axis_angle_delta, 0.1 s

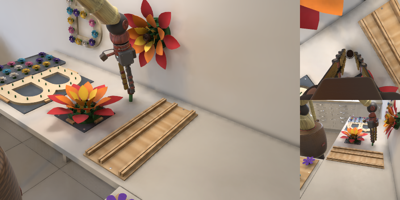R 738 106 65, 20 -7 -98, -31 -95 0, 30. Base. Camera 53 -737 647, 59 62 -51, 74 -66 6

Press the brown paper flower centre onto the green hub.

position: 0.0 0.0 0.6; gripper: 2.5
base: 0.0 0.0 0.0
